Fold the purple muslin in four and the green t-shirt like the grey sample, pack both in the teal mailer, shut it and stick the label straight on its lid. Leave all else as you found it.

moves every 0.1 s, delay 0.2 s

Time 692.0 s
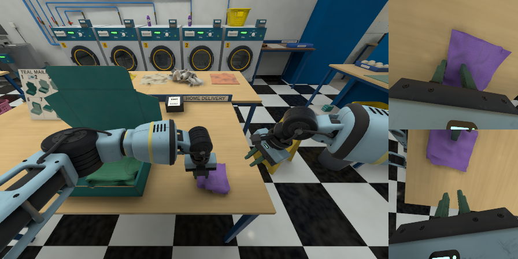C541 R556605321472596510460479589020e630542268 L509627318507600500600493501033e432561300 E500542

L502502500500500499495
L503502500
L502502500500500499495
L503502500500500498500
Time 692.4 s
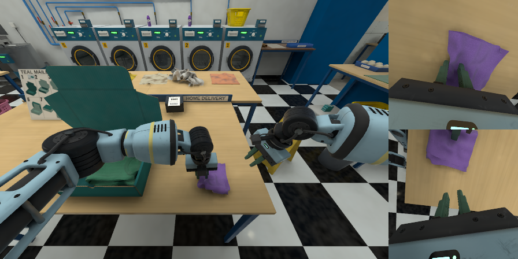C541 R556605321472596510460479589020e630542268 L511627318508600500600492501023e433562300 E500542

L503502500499500498494
L503502500499500498500
L503502500500500498496
L503502500500500498500
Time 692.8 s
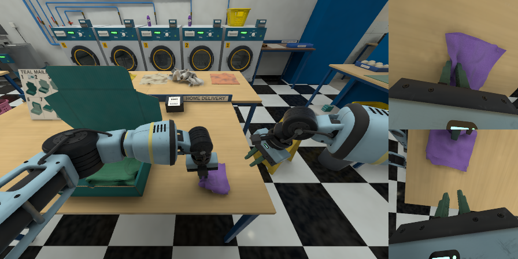C541 R556605321472596510460479589020e630542268 L512627318511599500599489501013e432562300 E500542

L502502500500500498500
hold
hold
L500502500500500499495
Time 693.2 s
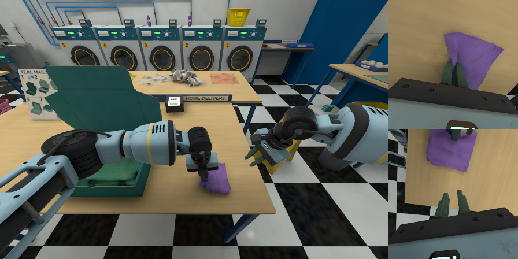C541 R556605321472596510460479589020e631542268 L513627318514599500599486501009e431563299 E500542

hold
hold
L501502500
hold
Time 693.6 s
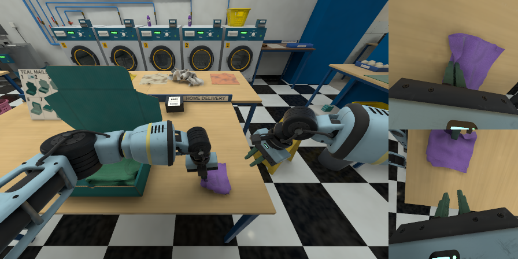C541 R556605321472596510460479589020e630542268 L513627318514599500599486501002e431563299 E500542

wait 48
L501498500
L501494500
L502489500
L503485500
L504481500
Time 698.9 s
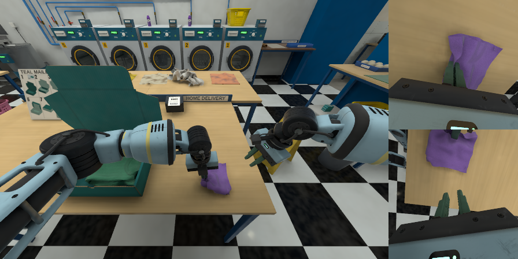C541 R556605321472596510460479589020e630542268 L513625318514599500599486501002e431562299 E500542

L505479500
L503487500
L501496500
hold
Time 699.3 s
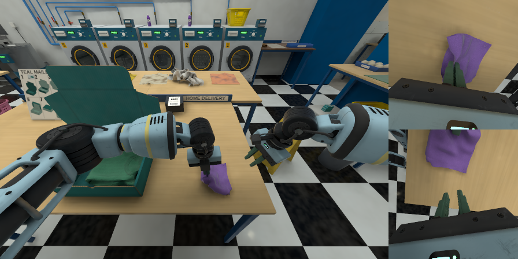C541 R556605321472596510460479589020e630542268 L515617318515599500599485501002e432559300 E500542

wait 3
L502498500500500501500
L505497500
L509495500500501501500
L511494499500501502500
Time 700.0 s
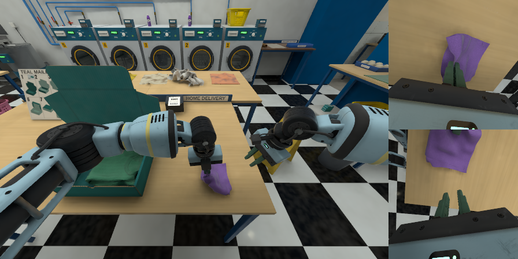C541 R556605321472596510460479589020e631542268 L515616318514599500599486501002e433558300 E500542

L511493499500500502500
L511494499
L509495499500500501500
L506496499
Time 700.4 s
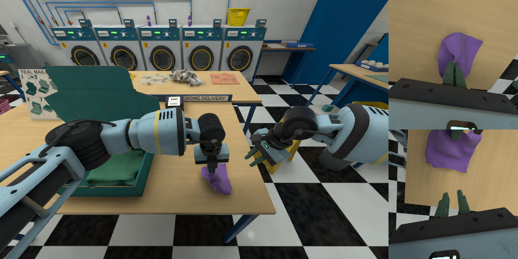C541 R556605321472596510460479589020e630542268 L520613318511599500599489501002e439556301 E500542

L503498500500500501500
hold
L500500500
hold
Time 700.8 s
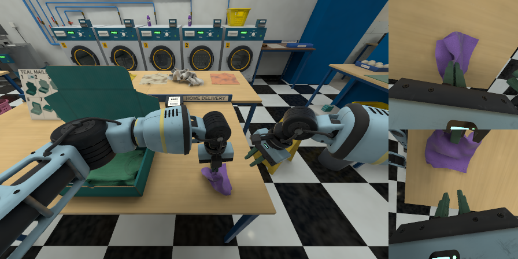C541 R556605321472596510460479589020e630542268 L522612318510599500599490501002e442555301 E500542

hold
L497502500
L495504500500500499500
L492505500500500498500
L491507500500500498500
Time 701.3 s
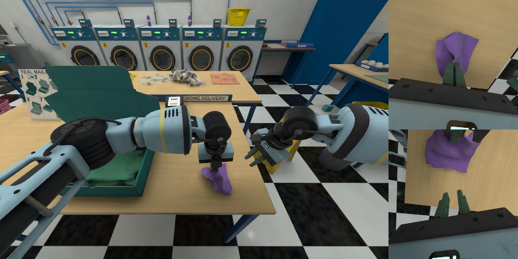C541 R556605321472596510460479589020e630542268 L521613318510599500599490501002e440555301 E500542

L490509501499500498500
L490511500499500498500
L489513500
L491514501
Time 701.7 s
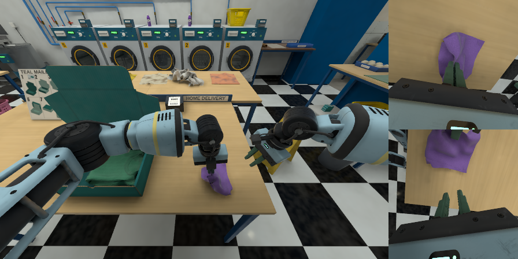C541 R556605321472596510460479589020e630542268 L517616318513599499599487501002e435558300 E500542

L492512501
L494511500
L496510500
L497508500
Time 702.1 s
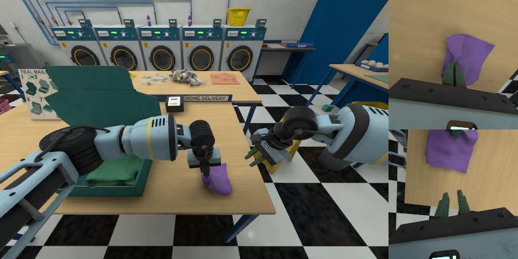C541 R556605321472596510460479589020e630542268 L513622318514599499599486501002e432561300 E500542

hold
hold
L500500500
hold
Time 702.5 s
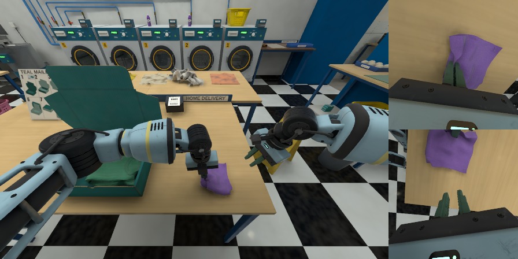C541 R556605321472596510460479589020e630542268 L512624318514599499599486501002e431562299 E500542

L500500500500500500506
hold
L499500500501500501511
L498500501501500502500
L498500500500500503514
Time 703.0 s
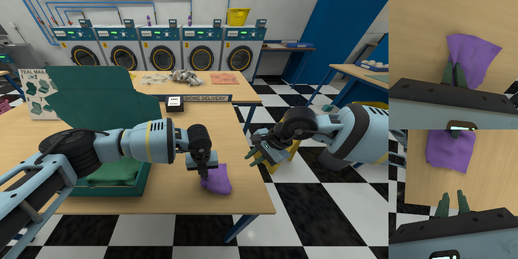C541 R556605321472596510460479589020e630542268 L512624318513599500599487501017e431562299 E500542

L498500500500500503500
L497500500500500503512
L497500500500500503500
L498500500500500503508
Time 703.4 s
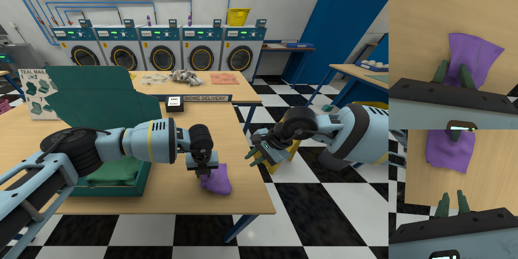C541 R556605321472596510460479589020e630542268 L511624318510600500600490501038e432561300 E500542

L499500500500500502500
L499500499500500502505
hold
L499500500500500501500
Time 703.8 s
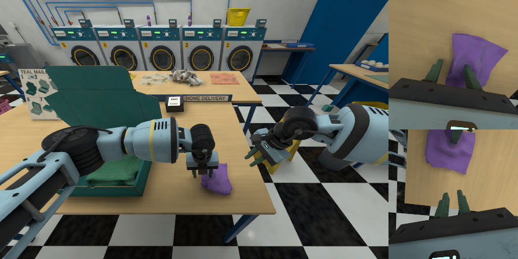C541 R556605321472596510460479589020e630542268 L510624318506600500600494501056e433560300 E500542

hold
hold
hold
L502499499500500500497
L504498498500500500490
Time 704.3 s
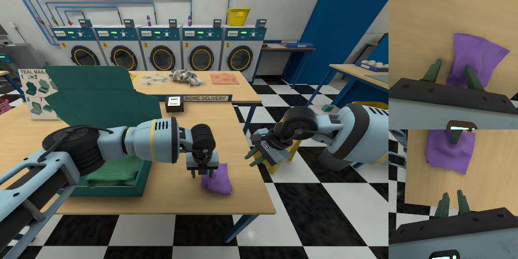C541 R556605321472596510460479589020e630542268 L510624318505600500600495501056e434560300 E500542

L505498497
L505499497
L503502498
L502504499
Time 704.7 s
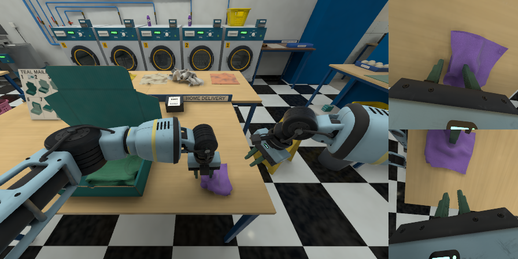C541 R556605321472596510460479589020e630542268 L512624317504600500600496501046e435560300 E500542

L501506499
L500506499
hold
L500501500
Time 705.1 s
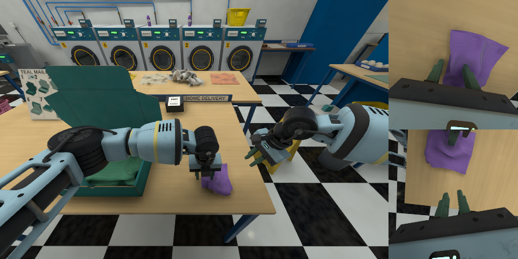C541 R556605321472596510460479589020e630542268 L512625317505600500600495501046e436561300 E500542

hold
hold
hold
hold
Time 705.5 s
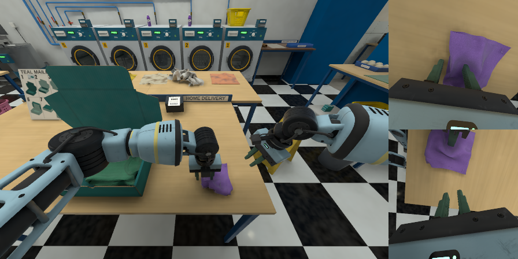C541 R556605321472596510460479589020e630542268 L512626317505600500600495501046e436561300 E500542

hold
L500501500
L500502500
hold
L500502500
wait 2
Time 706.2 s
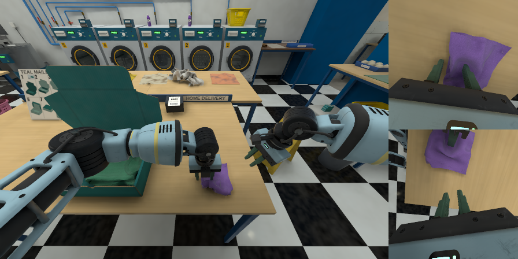C541 R556605321472596510460479589020e630542268 L512626317505600500600495501046e436561300 E500542

L500501500
L500502500
hold
hold
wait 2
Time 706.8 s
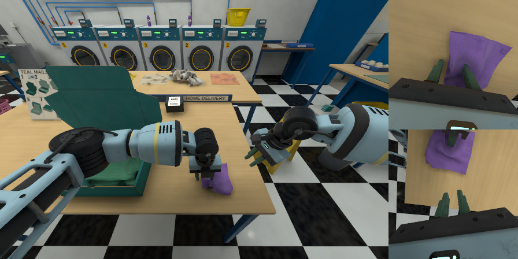C541 R556605321472596510460479589020e630542268 L513627317505600500600495501046e436562300 E500542

L501502500500499499495
L502503500500499497490
L503503500500500497500
L502503500500500498494
L503503500
L503503501500500499494
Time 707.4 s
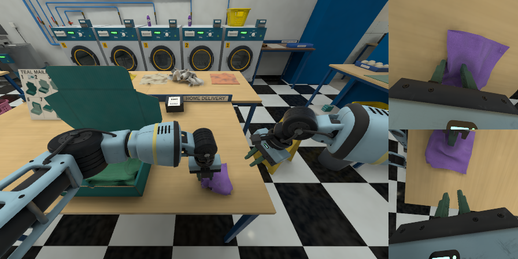C541 R556605321472596510460479589020e630542268 L513627317508600500600492501036e435562300 E500542

L504503501
L503502501499500498495
L503502500
L502503500500499498495
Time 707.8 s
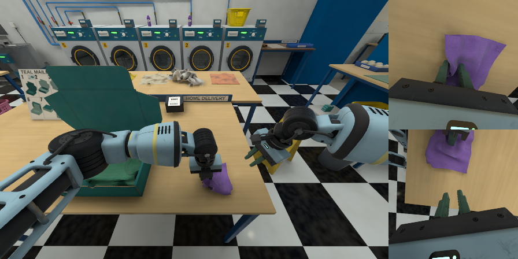C541 R556605321472596510460479589020e630542268 L515627317510599500599490501020e435563300 E500542

L503503500500500497500
L503503500500500497494
L503502500500500496500
L503503500500500496500
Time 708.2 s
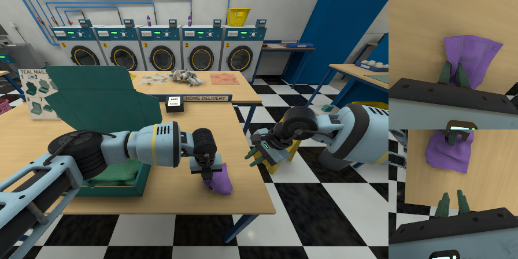C541 R556605321472596510460479589020e630542268 L516627317513599500599487501015e434563300 E500542

L502503501500500497500
L501503500500500498495
L501503500500500499495
hold
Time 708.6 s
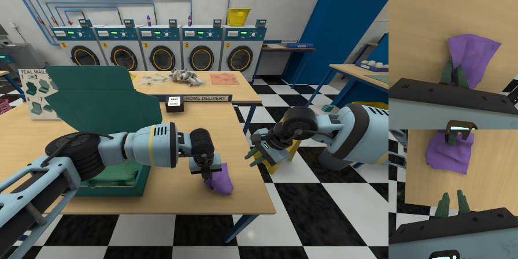C541 R556605321472596510460479589020e631542269 L517627317518598500598482501010e433564299 E500542

hold
hold
L501503500500500500490
hold
hold
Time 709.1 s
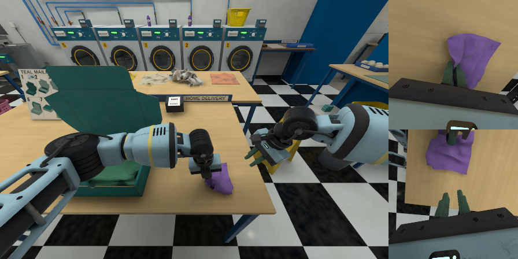C541 R556605321472596510460479589020e631542268 L517627317519598501598481501005e432565299 E500542

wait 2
L500502500
L500499500
L501494500
L502489500
L503484501
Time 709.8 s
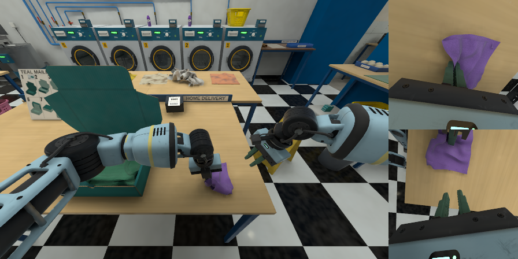C541 R556605321472596510460479589020e630542268 L517626316519598501598481501003e432564299 E500542

L504481501
L505480500
L503487499
L501495500
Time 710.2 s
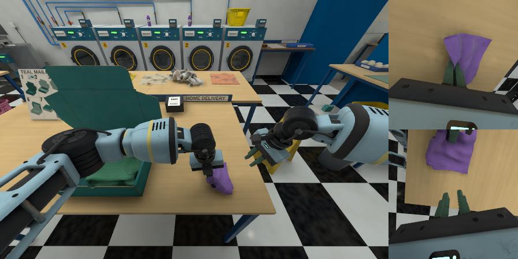C541 R556605321472596510460479589020e630542268 L518619317519598501598481501003e433560300 E500542

hold
hold
R501499499 L501498500499499501500
R502498498 L501496500
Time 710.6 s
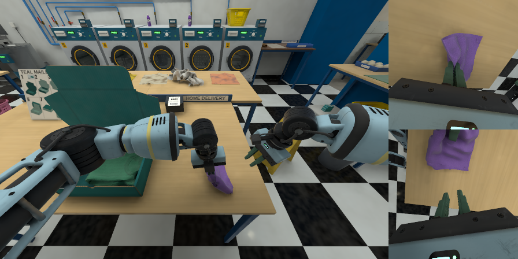C541 R556605321472596510460479589020e630542268 L519617317519598501598481501003e433560300 E500542

R503497498 L501494500500499501500
R502496498 L501493500500498501500
R502496497 L501492500500498502500
R503496497 L501492500500498502500
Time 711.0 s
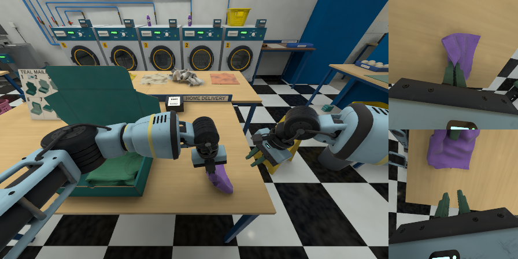C541 R557605320472596510460479589020e631542267 L519615317518598500598482503003e434559300 E500542

R504496496 L501491500499498502500
R504495496 L501490500499498502500
R504494496 L501488499500498502500
R504494496 L500487499500498502500
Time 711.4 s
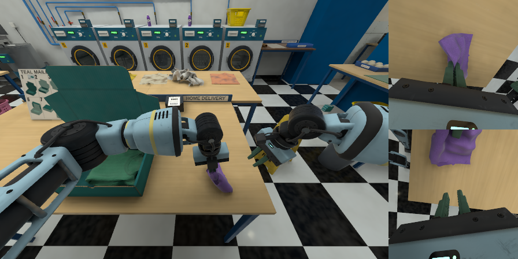C541 R558603319472595510460479589020e632541266 L520612317515599500599485506003e436556301 E500542

R505494495 L500486500499497503500
R506493495 L500486500499497503500
R506492494 L500484500499496503500
R506492494 L499484500499495503500
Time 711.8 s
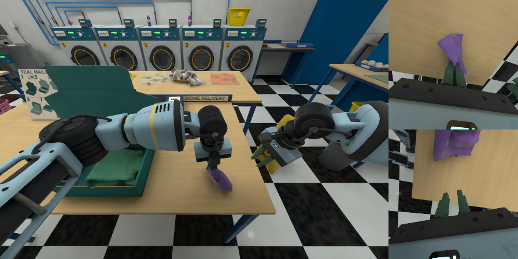C541 R560600317472596510460479589020e634541263 L520606316512599500599488509003e438553301 E500542

R506492494 L499483500499489502500
R506492494 L499483500500484502500
R506492494 L497483500500482502500
R506491493 L496482500499482502500
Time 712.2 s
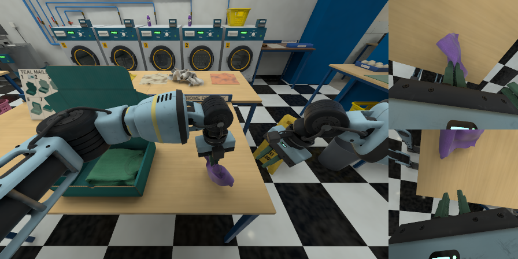C541 R562597314472595510460479589020e636540260 L519599316508600499598492519003e440548302 E500542

R506491493 L495483500499482502500
R507492494 L495483501499482502500
R506493495 L495484500499483501500
R505493495 L495485500500484501500
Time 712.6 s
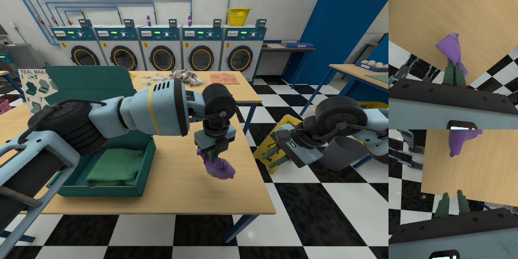C541 R565593312472595511460479589020e638539256 L518591316505600501589495545003e440544302 E500542

R505493495 L494486500500485502500
R505493495 L494486500499486502500
R505495496 L494488500499487501500
R504495496 L494489500499489501500
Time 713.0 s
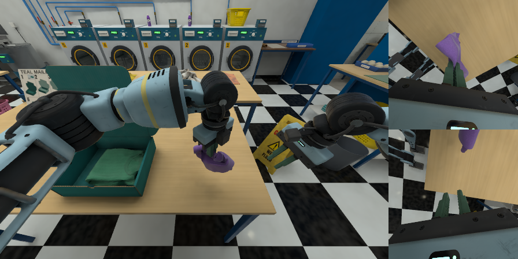C541 R567590309472595510460479589020e640539253 L516585316503600501576497565003e439539301 E500542

R503495496 L495491500499490501500
R503496497 L496491500500490501500
R503497497 L496492500500492501500
R503496498 L496492500500493501500
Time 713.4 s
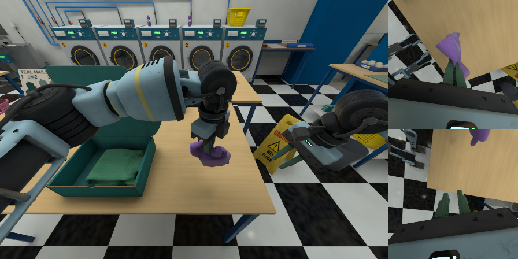C541 R569587307472595510460479589020e641539250 L513580316501600500563499578003e438537301 E500542

R502496498 L496493500500493500500
R502497498 L496494500500493500500
hold
hold
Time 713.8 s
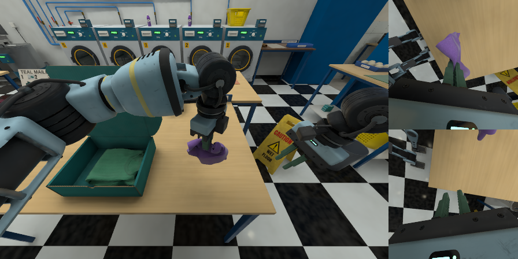C541 R570586306472595510460479589020e642538249 L511576316501600500553500585003e437535301 E500542

hold
hold
hold
hold
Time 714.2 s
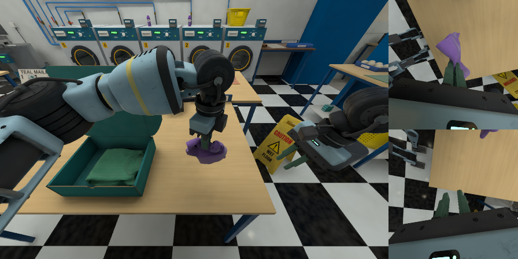C541 R571585306472595510460479589020e642538248 L511576316500600500550500586003e437534301 E500542

hold
hold
L497500500500503501500
L493500501499505501500
L491500501499506500500
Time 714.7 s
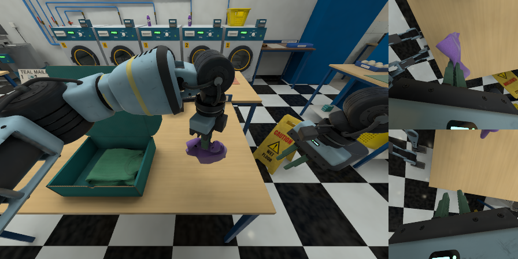C541 R571585306472595510460479589020e642538248 L511576316500600500551500586003e437534301 E500542

L491500501500507500500
L491500501500507501500
L491500500499507501500
L490501500499508501500
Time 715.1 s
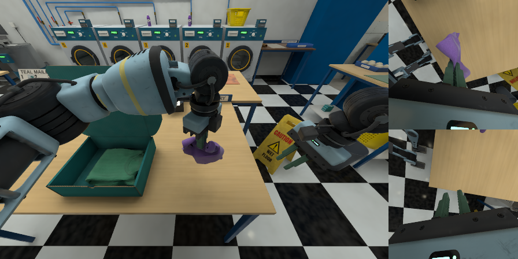C541 R571585306472595510460479589020e642538248 L506576317499600499560501580003e433534301 E500542

L489501501500509501500
L488501501500509501500
L488501501500509501500
L488501501499510501500e490494498
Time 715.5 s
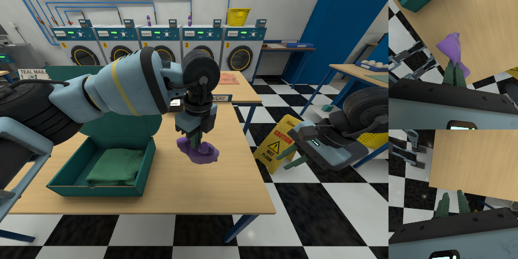C541 R571585306472595510460479589020e642538248 L502576317498600499569502572003e431535301 E500542

L487502501499511501500e489488497
Re500497500 L486501501499512501500e488492497
L485502501500512501500e486498497
L484502501500513501500
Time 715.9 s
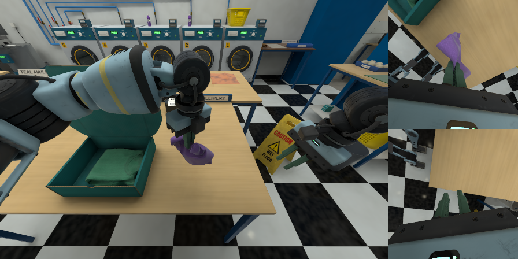C541 R571585306472595510460479589020e642538248 L497576317496600499580504561003e426532300 E500542

L483503500499514502500
L483504500499514502500
L482504501499515502500
L480505501499515502500
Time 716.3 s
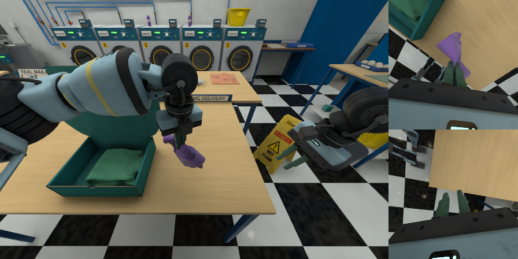C541 R571585306472595510460479589020e642538248 L490578318494600499590506543003e420533299 E500542

L479506500499515503500
L476511500499514504500e485499495
L474516500498512506500e485494494
L474521500498512507500e487498495
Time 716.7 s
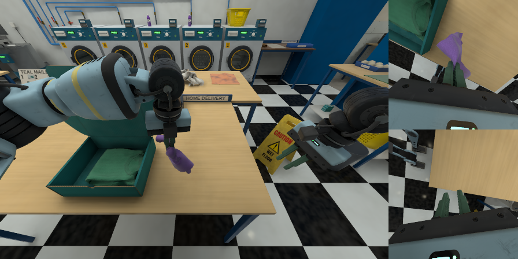C541 R571585306472595510460479589020e642538248 L480581318490599500598510519003e412534297 E500542

L478523500498512507500
L486523500499510506500
L496520500499507505500
L508518500499504505500
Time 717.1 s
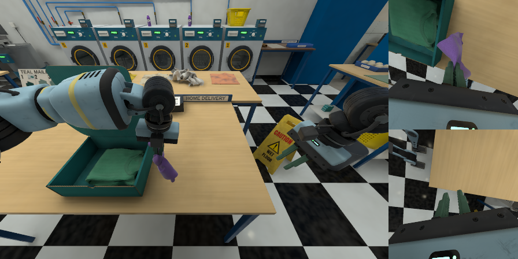C541 R571585306472595510460479589020e642538248 L471589318481598500598519504003e409534295 E500542

L515516500500501504500
L512510500
hold
hold
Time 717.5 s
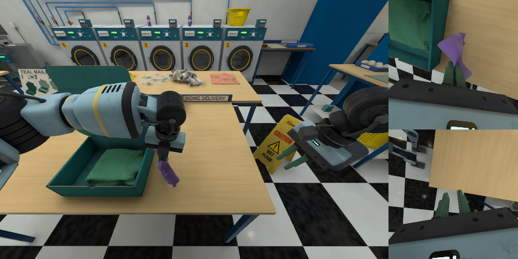C541 R571585306472595510460479589020e642538248 L474597318475597500597525499003e414538298 E500542

hold
hold
hold
hold
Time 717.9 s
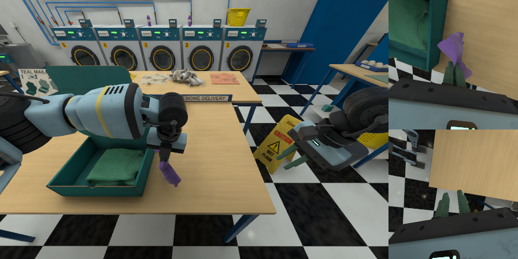C541 R571585306472595510460479589020e642538248 L475597318475597500597525499003e415538298 E500542

hold
L511506500500500502500
L522512500500500503500
L526515500
